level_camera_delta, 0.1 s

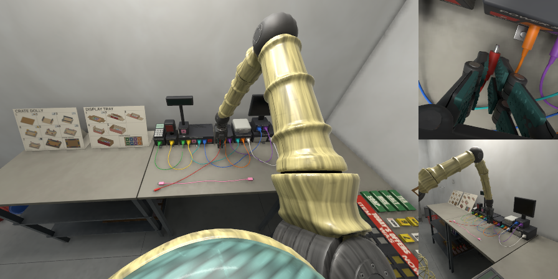R 78 700 729, 0 100 5, 100 0 2, 12. Base. Head -27 42. Camera 762, 0 67 74, 100 0 0

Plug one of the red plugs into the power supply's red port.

R501513508500498500488 B500500500
